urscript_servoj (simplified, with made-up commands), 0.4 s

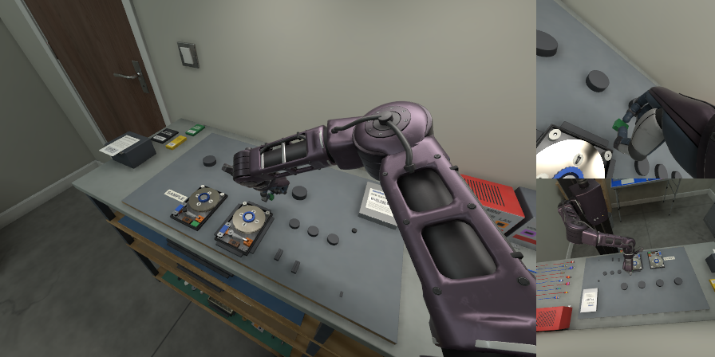R joints 103 9 -124 86 72 -77 124, 565 -35 902, -1 1 -100, 76 -65 -1, 3, tips 15 27 91, 15 48 93, 6 38 52, -9 35 47, -18 35 43. Torso joints 644. Base. Camera 135 -6 1371, 73 -4 -68, -5 -100 0
servoj([1.7909, 0.1522, -2.1697, 1.5047, 1.2503, -1.3368, 2.1575])
rq_move(244)
set_thumb([0.015, 0.027, 0.091])
set_index([0.015, 0.048, 0.093])
set_middle([0.006, 0.038, 0.052])
set_ring([-0.009, 0.035, 0.047])
set_little([-0.018, 0.035, 0.043])
set_torso([0.644])
set_base([0.000, 0.000, 0.0000])

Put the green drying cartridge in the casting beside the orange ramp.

servoj([1.8984, 0.0475, -2.2450, 1.8000, 1.2702, -1.3192, 2.4154])
rq_move(255)
set_thumb([0.015, 0.034, 0.087])
set_index([0.016, 0.041, 0.088])
set_middle([0.006, 0.038, 0.053])
set_little([-0.018, 0.034, 0.043])
set_base([0.000, 0.000, 0.0001])
